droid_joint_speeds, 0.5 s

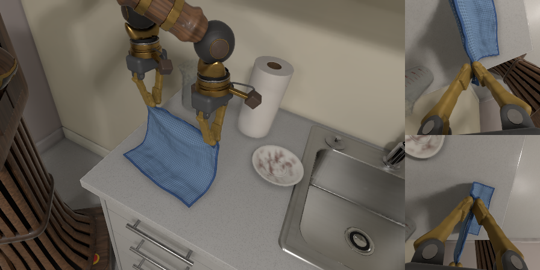R joints 131 -14 -11 72 11 -54 51, 593 -214 162, 10 -14 -98, -79 -61 1, 1. L joints 119 1 63 83 -60 -61 18, 478 -67 161, 10 -14 -99, -79 -61 1, 1. Torso joints 446. Camera 421 -599 560, 26 68 -69, 96 -24 13

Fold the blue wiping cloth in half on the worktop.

[-0.23, -0.02, -0.02, -0.30, -0.02, -0.07, 0.10, 1.00, -0.11, 0.04, -0.06, -0.08, -0.05, 0.05, -0.11, 1.00, -0.001]
